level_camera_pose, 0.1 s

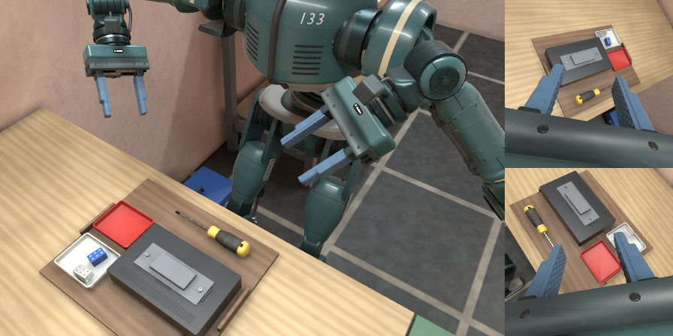R -242 490 627, 19 65 -73, -84 -28 -47, 56. L 68 415 420, -78 61 -15, -34 -21 92, 56. Base. Camera 773, 0 72 69, 100 0 0
R439622407519565427416472453056 L517604355422561485466479592056 B500500500

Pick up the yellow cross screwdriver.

R448632401524574437421477443056 L515606357425566495464466587056
